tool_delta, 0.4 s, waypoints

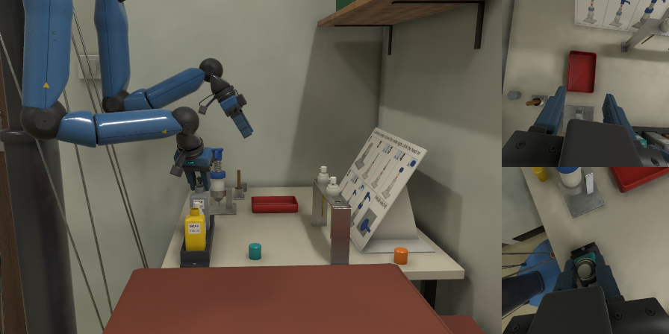R -145 329 1252, 10 87 49, 98 -1 -20, 30. L -13 207 1448, 50 86 -3, -6 0 -100, 56. Base. Camera 466, 0 22 98, 100 1 0

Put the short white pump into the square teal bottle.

R494500510500500500511 L500500500 B500500500
